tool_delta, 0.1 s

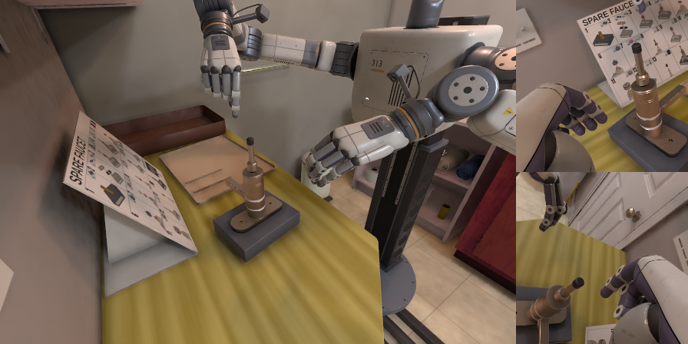R -62 152 508, -2 100 -3, 17 -2 -99, 40, tips 15 9 124, 15 84 125, 6 43 74, -10 40 64, -21 39 59. L 122 251 394, -35 89 29, 92 27 30, 60, tips 15 -9 124, 21 -84 126, 4 -84 126, -12 -85 121, -28 -87 109. Base. Camera 1314, -3 54 84, 100 6 0

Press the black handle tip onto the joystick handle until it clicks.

R484457492500500500499t500500500i500500500m500500500r500500501l500500500 L500500500t500499500i500500500m500500500r500500500l500500501
